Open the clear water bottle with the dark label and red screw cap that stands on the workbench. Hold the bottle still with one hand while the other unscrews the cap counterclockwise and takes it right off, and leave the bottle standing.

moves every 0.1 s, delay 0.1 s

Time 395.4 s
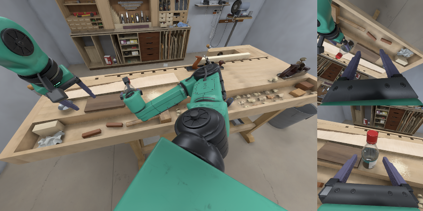C550 R457608368468550580593500537080e547560332 L432575317497595530432520430058e424543232

hold
R500500500
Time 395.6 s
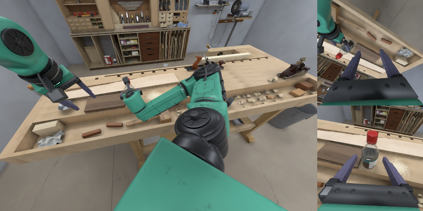C550 R457608368468550580593500537080e547560332 L432575317497595530432520430058e424543232

R498507506
R495515513
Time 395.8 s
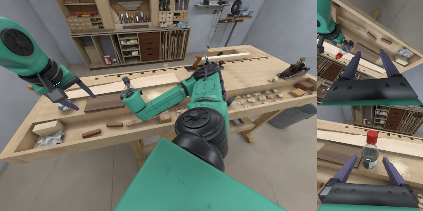C550 R457608369468550581593500537080e547560332 L432575317497595530432520430058e424543232

R492522520
R491525523
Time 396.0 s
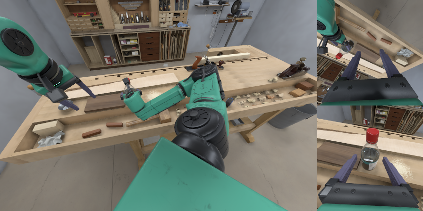C550 R456612373468550581593500537080e545561332 L432575317497595530432520430058e424543232

R491524522
R493520519500501500500
